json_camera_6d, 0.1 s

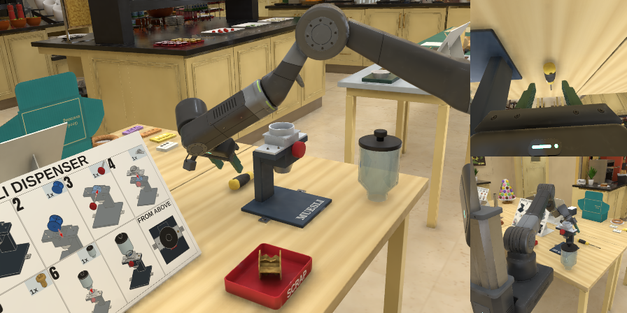R -16 26 1275, 38 53 76, -84 -16 53, 53. Base. Camera 1325, -6 -93 -36
{"arm": {"position": [-0.016, 0.026, 1.275], "rotation": [-0.395, 0.836, -0.381, -0.836, -0.155, 0.526], "gripper": 0.053}, "base": [0.000, 0.000, 0.000]}

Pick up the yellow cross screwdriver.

{"arm": {"position": [-0.017, 0.032, 1.285], "rotation": [-0.404, 0.822, -0.400, -0.836, -0.155, 0.526], "gripper": 0.053}, "base": [0.000, 0.000, 0.000]}
